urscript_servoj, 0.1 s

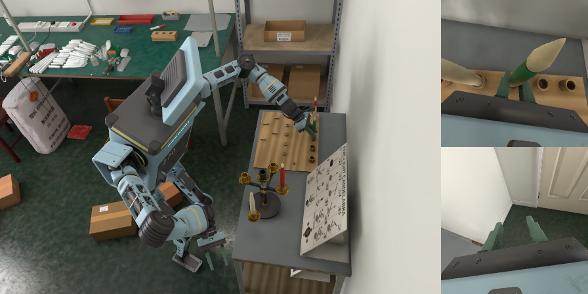R joints 119 32 -141 119 -147 94 -29, 488 -316 61, 61 -58 -54, -69 -72 -1, 50. L joints 108 72 -114 89 -127 31 -126, 582 528 59, 64 11 -76, 18 -98 0, 18. Torso joints 445. Base. Camera 950 -772 1445, -41 54 -73, 86 49 -12
servoj([2.0739, 0.5541, -2.4652, 2.0765, -2.5717, 1.6443, -0.5125]) # right
rq_move(139) # right
servoj([1.8911, 1.2498, -1.9930, 1.5523, -2.2200, 0.5342, -2.1926]) # left
rq_move(213) # left
set_torso([0.445])
set_base([0.000, 0.000, 0.0000])

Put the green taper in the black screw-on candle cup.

servoj([1.9257, 1.2706, -1.9821, 1.5787, -2.1822, 0.5710, -2.2360]) # left
rq_move(226) # left
